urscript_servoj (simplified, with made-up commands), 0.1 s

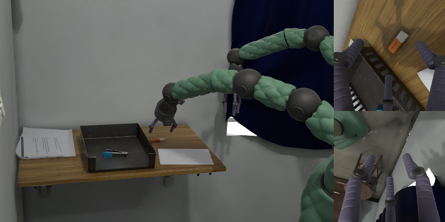R joints 5 28 19 69 -17 67 88, 598 -259 972, -5 8 -100, 99 9 -5, 54. L joints -6 57 13 47 9 36 101, 813 8 933, 45 -44 -78, -88 -35 -32, 91. Torso joints 181. Camera -119 1610 1591, 47 -83 -30, -86 -50 4
right: servoj([0.0805, 0.4871, 0.3253, 1.2033, -0.3020, 1.1711, 1.5350])
right: rq_move(121)
left: servoj([-0.1108, 0.9940, 0.2246, 0.8162, 0.1590, 0.6204, 1.7671])
left: rq_move(26)
set_torso([0.181])

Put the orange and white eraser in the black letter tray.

right: servoj([0.0808, 0.4886, 0.3248, 1.2018, -0.3017, 1.1717, 1.5345])
left: servoj([-0.1136, 1.0645, 0.1953, 0.7547, 0.1510, 0.6531, 1.7739])
